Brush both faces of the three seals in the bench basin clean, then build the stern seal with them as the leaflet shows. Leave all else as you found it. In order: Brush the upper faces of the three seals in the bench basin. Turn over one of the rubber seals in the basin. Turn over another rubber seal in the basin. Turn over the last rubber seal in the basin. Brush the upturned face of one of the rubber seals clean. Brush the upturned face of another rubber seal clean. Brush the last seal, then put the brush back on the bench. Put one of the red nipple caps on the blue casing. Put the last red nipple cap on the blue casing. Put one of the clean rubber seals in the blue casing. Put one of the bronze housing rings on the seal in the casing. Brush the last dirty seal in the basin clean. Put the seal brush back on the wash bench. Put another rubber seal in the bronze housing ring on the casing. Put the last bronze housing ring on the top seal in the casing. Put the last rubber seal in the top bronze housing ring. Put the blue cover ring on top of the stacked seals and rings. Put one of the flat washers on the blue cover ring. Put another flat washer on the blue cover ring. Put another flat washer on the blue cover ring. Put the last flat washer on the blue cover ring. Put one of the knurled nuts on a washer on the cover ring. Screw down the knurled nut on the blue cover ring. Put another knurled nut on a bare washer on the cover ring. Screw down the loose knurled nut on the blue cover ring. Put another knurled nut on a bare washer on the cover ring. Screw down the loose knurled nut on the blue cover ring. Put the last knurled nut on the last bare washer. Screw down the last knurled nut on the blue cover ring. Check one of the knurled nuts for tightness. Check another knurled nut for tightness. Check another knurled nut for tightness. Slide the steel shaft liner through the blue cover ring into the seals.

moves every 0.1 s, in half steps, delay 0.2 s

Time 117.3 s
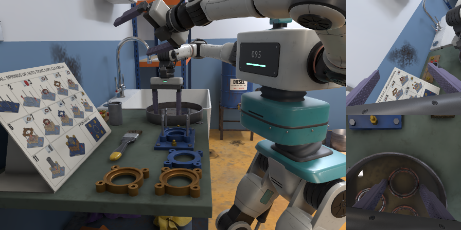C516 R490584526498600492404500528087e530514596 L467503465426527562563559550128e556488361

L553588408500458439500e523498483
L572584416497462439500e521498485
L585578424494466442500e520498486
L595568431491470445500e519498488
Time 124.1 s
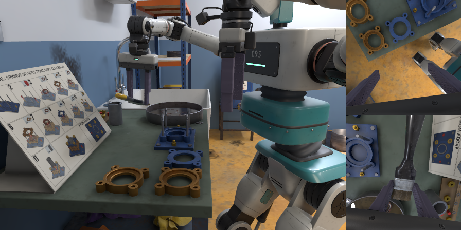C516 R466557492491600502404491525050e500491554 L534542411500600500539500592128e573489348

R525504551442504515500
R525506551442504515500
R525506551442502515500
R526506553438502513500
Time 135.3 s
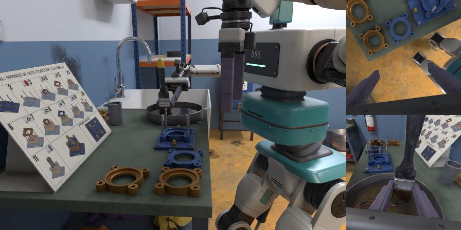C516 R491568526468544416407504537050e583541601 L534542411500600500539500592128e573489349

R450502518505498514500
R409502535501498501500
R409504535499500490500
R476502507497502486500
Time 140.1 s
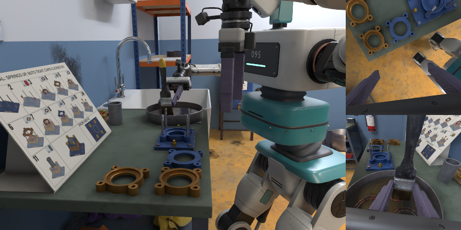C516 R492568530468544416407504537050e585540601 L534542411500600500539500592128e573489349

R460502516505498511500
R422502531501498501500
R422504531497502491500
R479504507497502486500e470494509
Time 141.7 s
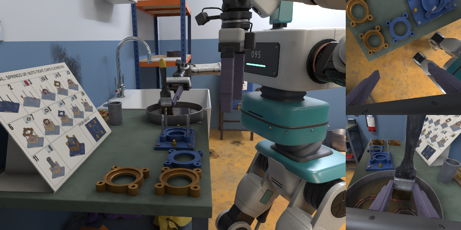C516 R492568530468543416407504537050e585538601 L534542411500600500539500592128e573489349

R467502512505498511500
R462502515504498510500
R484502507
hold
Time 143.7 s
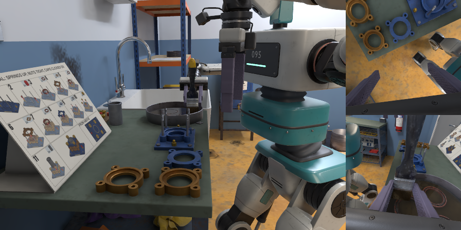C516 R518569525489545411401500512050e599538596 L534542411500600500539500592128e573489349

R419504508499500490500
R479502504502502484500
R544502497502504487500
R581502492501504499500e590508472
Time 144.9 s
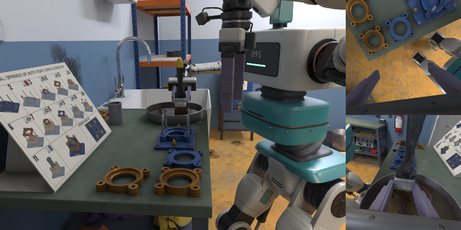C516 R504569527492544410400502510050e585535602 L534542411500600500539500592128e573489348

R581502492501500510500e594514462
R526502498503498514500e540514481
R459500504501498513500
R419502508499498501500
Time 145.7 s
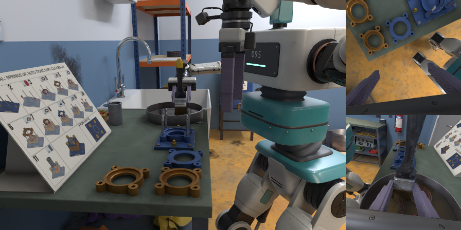C516 R504569527492544411400502510050e584536602 L534542411500600500539500592128e573489348

R579502493501500510500
R521502496500498514500
R459500504501498513500
R421502507501498501500
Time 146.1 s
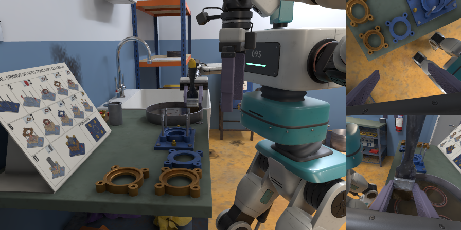C516 R518569525489544411401499512050e599537597 L534542411500600500539500592128e573488348

R419504508499500490500
R479502504499502484500e466494511
R544500497502504487500e540502489
R584500492501502499500e588506473
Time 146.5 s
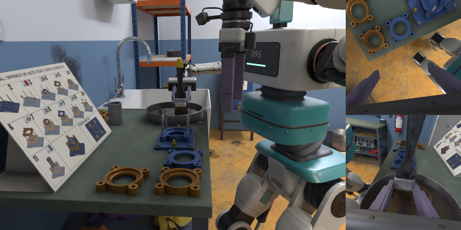C516 R504569527492544410400502510050e584536602 L534542411500600500539500592128e573489348

R581502492501500510500e588494468
R523502498503498514500e533482491
R459500504501498513500
R419502508501498501500
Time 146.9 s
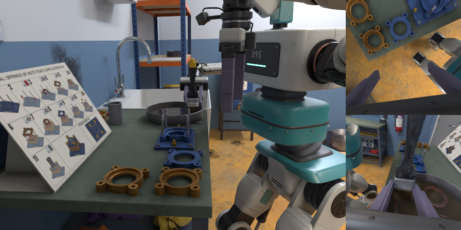C516 R519569525489544411401499512050e599536597 L534542411500600500539500592128e573489349

R418504510500500489500
R477502502499502484500
R544500497500504486500
R584500492501502499500e588506473
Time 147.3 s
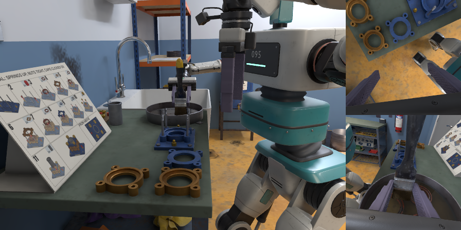C516 R504569527492544411400502510050e584533603 L534542411500600500539500592128e573489349

R581502492503500511500e594516462
R523502500501498516500e539512482
R459500512501498513500e469508511
R415502518501498501500e412500532
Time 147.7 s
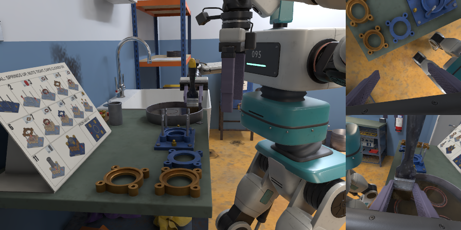C516 R518569525488545411401499512050e599534598 L534542411500600500539500592128e573489348

R409504518500500489500e396488534
R476500509499502484500e464490512
R554500504500504486500e550498488
R596500499501502499500e601504469
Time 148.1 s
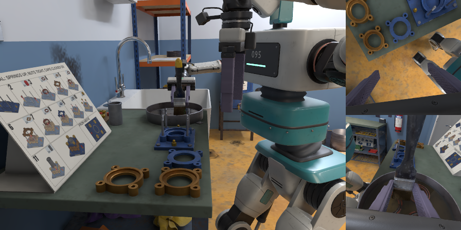C516 R503569529492544411400501510050e584534603 L534542411500600500539500592128e573489349

R591504499501500510500e603506459
R524500502501498516500e540510481
R455500505501496513500e463512513
R409502510500498500500e407498537
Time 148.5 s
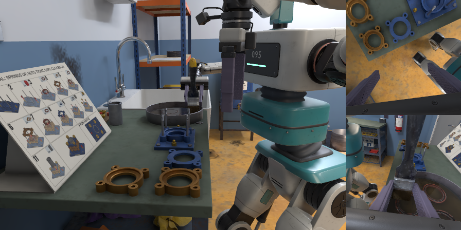C516 R519569529488544411401499512050e600534597 L534542411500600500539500592128e573489349

R408504511500502489500e398486535
R477500502499502484500e464492512
R554502495500504486500e547498488
R594502490501502499500e598506469
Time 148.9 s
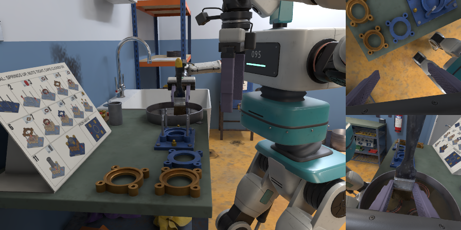C516 R503569531492544411401502510050e584534602 L534542411500600500539500592128e573489348

R591504490503498509500e600492465
R526500498501498516500e538482488
R456500506503498514500e466492516
R411502511501498501500
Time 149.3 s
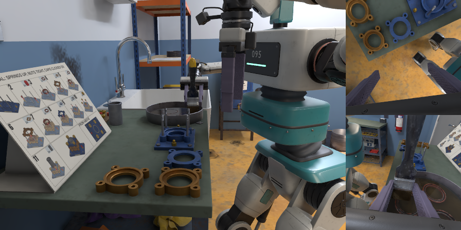C516 R518569529489545411401501512050e600534597 L534542411500600500539500592128e573488349

R409504513500500489500
R479500504499502484500
R555500497500504486500
R596502493500504497500
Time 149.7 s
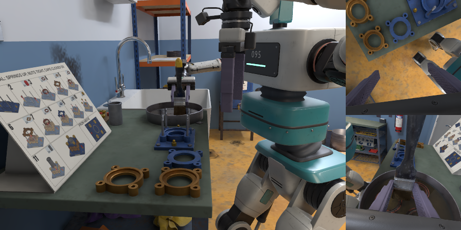C516 R503569531492544411400501510050e584531603 L534542411500600500539500592128e573489349

R592504492501500510500e605508459
R524500496501498516500e543514481
R455500505503496514500e463514513
R411502511501498501500e407504534
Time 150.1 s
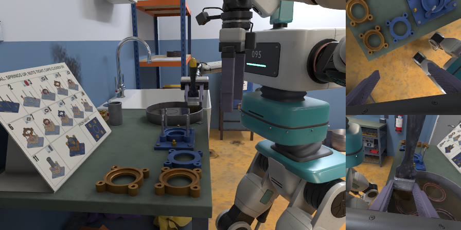C516 R519569530488544411401499512050e600531597 L534542411500600500539500592128e573489349

R408504511500502489500e398492532
R477500502499502484500e464490512
R555500494500504486500e547496488
R596502490501502499500e601502469
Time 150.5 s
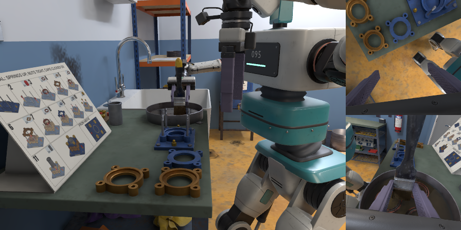C516 R503569531492544411401501510050e584532603 L534542411500600500539500592128e573489349

R592504492501500510500e603504459
R524500496501498516500e541508482
R456500503503496514500e463512513
R419502508501498501500e416504531
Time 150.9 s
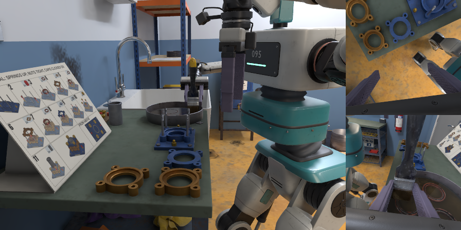C516 R519569530488544411401499512050e600532597 L534542411500600500539500592128e573488348

R415504510500502492500e408490531
R446502505500502492500e442494517
Re484500504
R499502501
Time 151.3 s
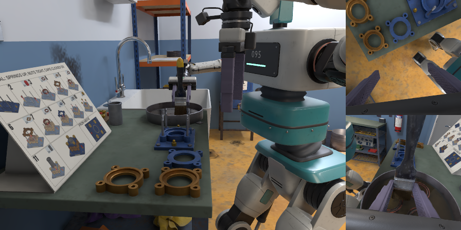C516 R504569531491544411401500510050e586532602 L534542411500600500539500592128e573489348

hold
R501502504
R507500521
R516498537500500500500
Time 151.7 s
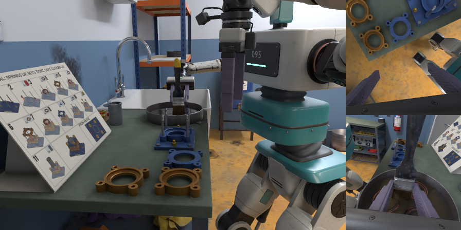C516 R503569531491544411401500511050e583532603 L534542411500600500539500592128e573489348

R539498523499500493500
R565500501499502487500
R582502490500500497500
R578504491501498510500e584510463
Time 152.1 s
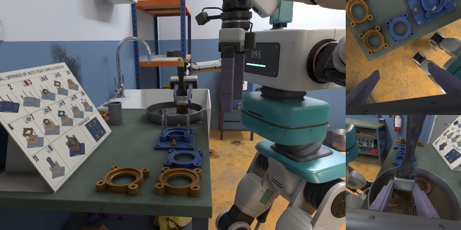C516 R509569536491544411401504512050e588532602 L534542411500600500539500592128e573489349

R521500499501498516500
R456500506501498513500
R411502511500498503500
R411504511500500492500
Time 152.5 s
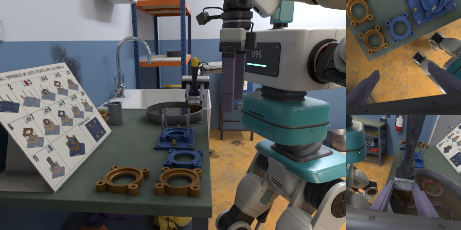C516 R518569535488544411401497512050e602533596 L534542411500600500539500592128e573489349

R479500504499502484500e464492512
R552500497500504486500e543500487
R591502493500502497500e590504469
R584504494503498509500e590504463
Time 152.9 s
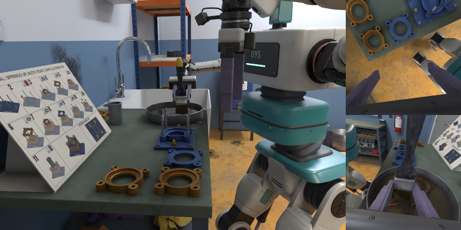C516 R508569537492544410401504511050e587532602 L534542411500600500539500592128e573489348

R521500499501498516500e536510482
R459500504503498514500e472512511
R416502508501498501500e416502534
R412504510500500489500e400492535
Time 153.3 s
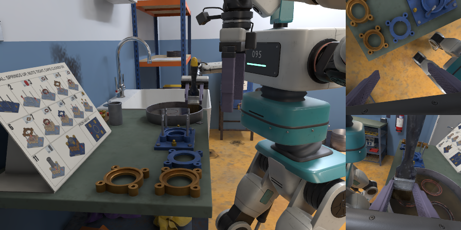C516 R518569536488544411401496511050e602534596 L534542411500600500539500592128e573489348

R477500502499502484500
R551500495500504486500
R591502490501502499500
R584504492501500510500
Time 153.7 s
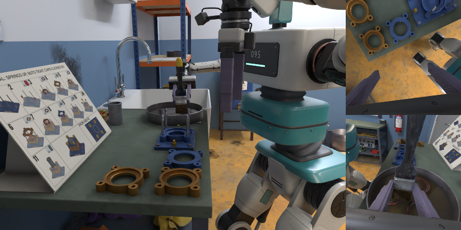C516 R508569537492544410401504511050e586533602 L534542411500600500539500592128e573489348

R523500498501498516500e541518480
R462500504503498514500
R416502508501498501500
R409504510499500490500
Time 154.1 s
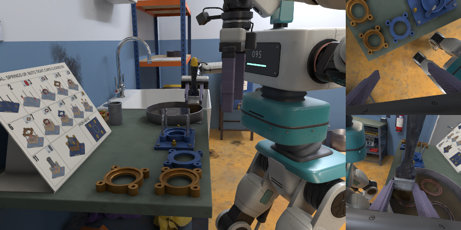C516 R519569536488544411401498512050e602534596 L534542411500600500539500592128e573489349

R476500501499502484500
R554500495500504486500e548498487
R592502492501502499500e594506468
R584504492501500510500e593508461
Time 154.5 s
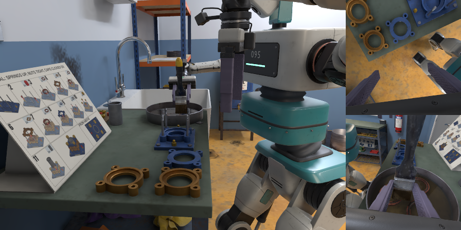C516 R506569537492544410401503510050e586533602 L534542411500600500539500592128e573489348

R523500500503498514500e536508482
R462500512501498513500e470514509
R418502518500498503500
R412504518500502489500
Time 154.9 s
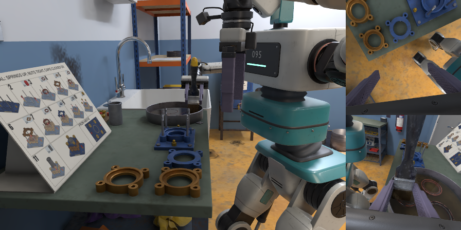C516 R518569537488544411401496511050e602535596 L534542411500600500539500592128e573489349

R479502510500502483500
R554500504500502486500
R586502500501502499500e590508469
R578502500504500510500
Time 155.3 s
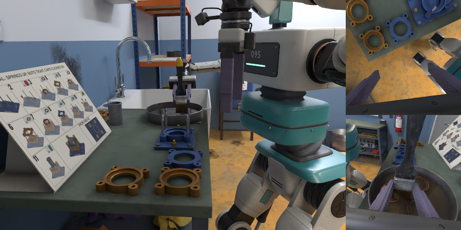C516 R508569540492543410401504511050e587533602 L534542411500600500539500592128e573489348

R523502503503500514500
R466500505501498513500
R426502507499498501500
R422504509499500490500
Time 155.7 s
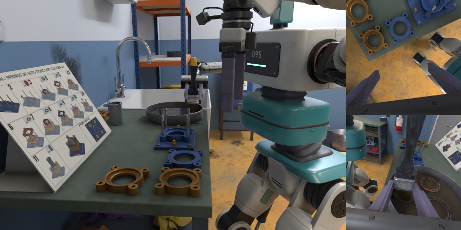C516 R518569540488544411401496512050e602535596 L534542411500600500539500592128e573489349

R480502502502502484500
R545500495500504486500e538498488
R579502493500502497500e578508472
R574502493501500510500e583510465
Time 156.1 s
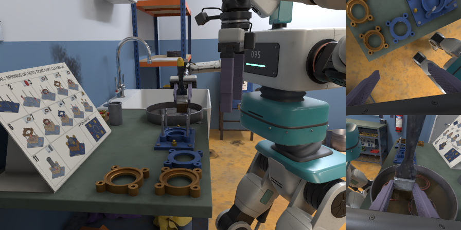C516 R509569541492544411401504511050e588533602 L534542411500600500539500592128e573489349

R523502498503498514500
R466500502503498514500
R425502509500498503500
R421504510499500490500
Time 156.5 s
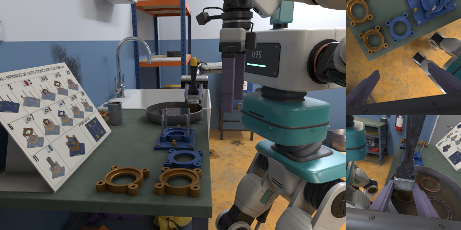C516 R518569540488544411401497511050e602536596 L534542411500600500539500592128e573489349

R479502504500502483500
R545500495500504486500e538498488
R578502491501502499500e580510470
R574502493501500510500
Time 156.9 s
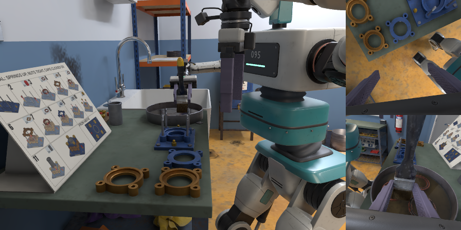C516 R509569541492544410401504511050e588534601 L534542411500600500539500592128e573489349

R521502499503498514500
R465500504501498513500
R426502507501498501500
R422504509499502490500
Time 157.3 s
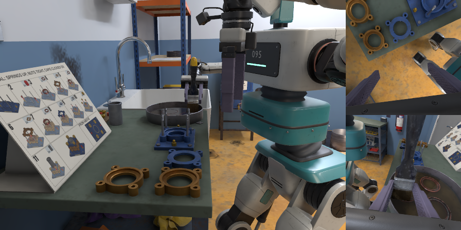C516 R518569540488544411401496511050e602536596 L534542411500600500539500592128e573489349

R477502502499502484500e467494512
R544500497500502486500e534500489
R577500493501502499500e578506472
R572502491501500510500
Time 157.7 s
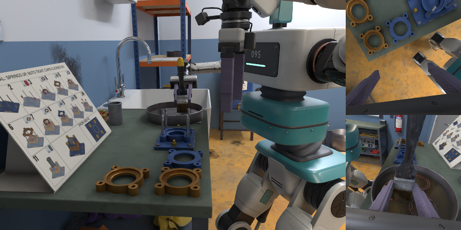C516 R509569541492544410401504511050e588535601 L534542411500600500539500592128e573489348

R523502498503498514500
R465500504501498513500
R425502509500500503500
R421502510499502490500
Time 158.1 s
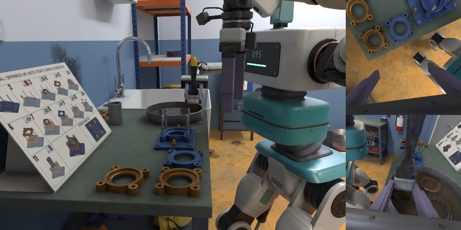C516 R518569540489544411401497511050e602536596 L534542411500600500539500592128e573489348

R479502504502502484500
R545500495500502486500e534498489
R578500491500502497500e575508472
R572502491501500510500e580510465
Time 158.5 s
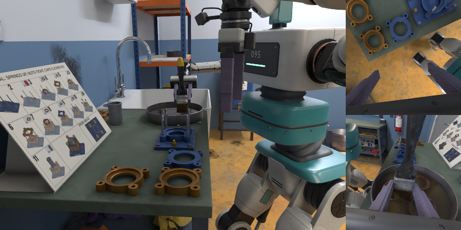C516 R507569541492544411401503510050e588534601 L534542411500600500539500592128e573489348

R520502498501498516500e533514482
R465500504501498513500
R425502509501498501500
R421502510502500490500
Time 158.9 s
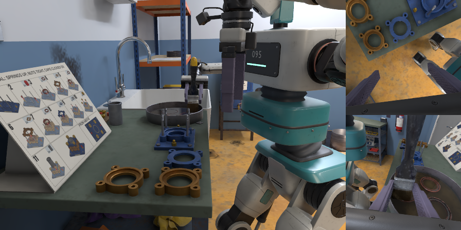C516 R518569540488544411401496511050e602537595 L534542411500600500539500592128e573489349

R477502502500502486500
R545500495499504487500e536500488
R578500491500502497500e578508472
R572502491501500510500e580510465
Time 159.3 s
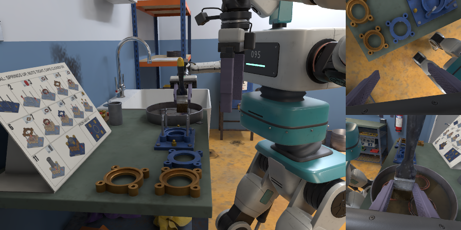C516 R509569541492544411401503511050e588535601 L534542411500600500539500592128e573489348

R521502499501498516500e533512482
R473500504503498514500e482512504
R466500505501498507500
R484502501500500503500
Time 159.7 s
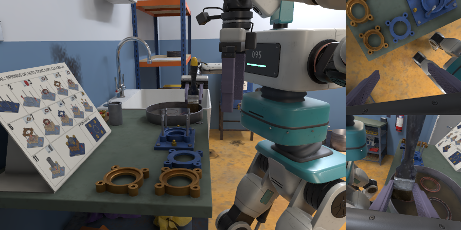C516 R518569540488544411401496511050e602537595 L534542411500600500539500592128e573489349

hold
hold
R492502494499502487500
R492502489498502474500
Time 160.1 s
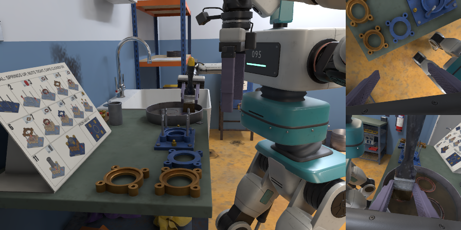C516 R515568540488544411401494511050e598538597 L534542411500600500539500592128e573489349

R523502481499500487500
R554504473501500507500e560492476
R536504477e540482487
R495502486e491482508
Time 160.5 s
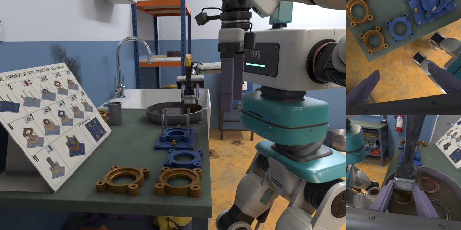C516 R515569538492544411401504511050e596536598 L534542411500600500539500592128e573489348

R472502494
R472502499
R493502498
R516502496
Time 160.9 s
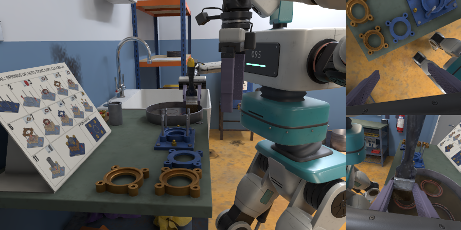C516 R517569535491544411401501510050e598533598 L534542411500600500539500592128e573489349

R530502493
R530502493
R509502497
R486502500
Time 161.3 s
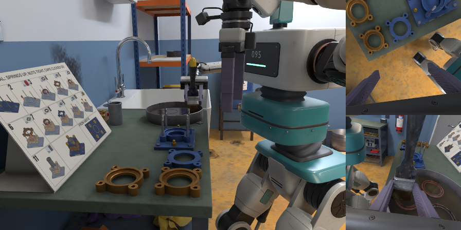C516 R519569534490544411401500512050e601533597 L534542411500600500539500592128e573489349

R470502501
R472502499
R493502498
R516502496
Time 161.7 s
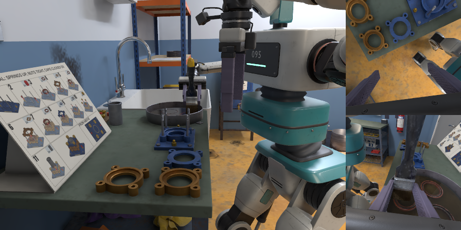C516 R517569533491544411401501510050e598532598 L534542411500600500539500592128e573489349

R528502495
R530502493
R507502496e507506496
R484502498
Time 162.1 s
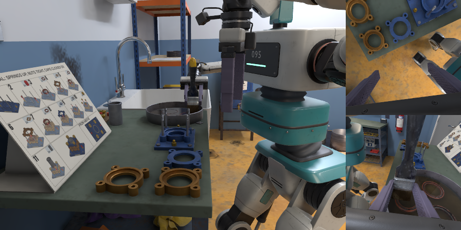C516 R519569532490544411401500512050e600532597 L534542411500600500539500592128e573489349

R470502501
R473502501
R493502498
R516502496
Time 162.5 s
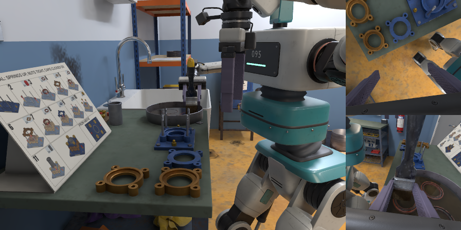C516 R516569532491544411401501510050e598533598 L534542411500600500539500592128e573488348

R530502493
R530502493
R509502497
R487502498
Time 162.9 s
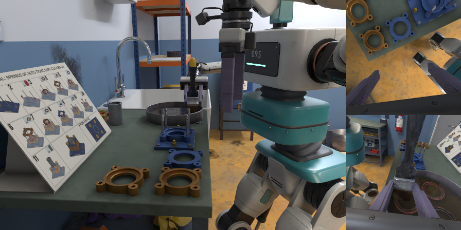C516 R519569531489544411401500512050e600533597 L534542411500600500539500592128e573488348

R472502499
R473502501
R493500501
R514500500
